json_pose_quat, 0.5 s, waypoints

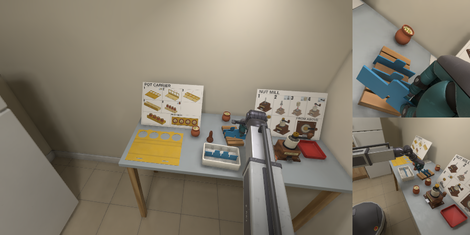R 774 -129 915, -1 0 -100, 98 -17 -1, 0, tips 15 39 121, 23 52 120, 6 52 123, -8 28 65, -17 31 56. Camera 40 178 1578, 79 7 -61, 9 -100 0
{"arm": {"position": [0.774, -0.129, 0.915], "rotation": [0.004, -0.766, -0.643, 0.005], "gripper": 0.000, "thumb": [0.015, 0.039, 0.121], "index": [0.023, 0.052, 0.120], "middle": [0.006, 0.052, 0.123], "ring": [-0.008, 0.028, 0.065], "little": [-0.017, 0.031, 0.056]}}

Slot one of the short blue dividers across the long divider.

{"arm": {"position": [0.711, -0.096, 0.919], "rotation": [0.002, -0.954, -0.300, 0.021], "thumb": [0.016, 0.050, 0.117], "index": [0.022, 0.048, 0.119], "middle": [0.005, 0.046, 0.120], "ring": [-0.008, 0.028, 0.063], "little": [-0.016, 0.031, 0.057]}}
